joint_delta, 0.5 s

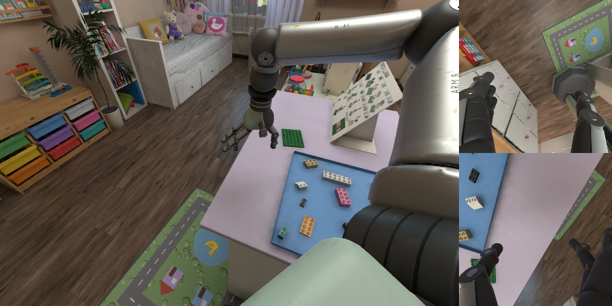R joints 139 55 -137 109 -76 23 72, 485 -365 154, 0 1 -100, 43 90 1, 110, tips 0 -65 145, 23 102 129, 0 63 147, -23 102 129. L joints -7 139 -13 99 -58 44 -160, 421 556 231, 0 0 -100, 0 -100 0, 126, tips 0 76 145, 23 -74 147, 0 -74 147, -23 -74 147. Torso joints 623. Base. Head -32 43. Camera 124 -43 574, 62 -38 -69, -52 -85 0

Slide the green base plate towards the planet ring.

R448563444308502464339501t500500500i500500501m500500500r500500501 L500501500500500500500500 B500500500
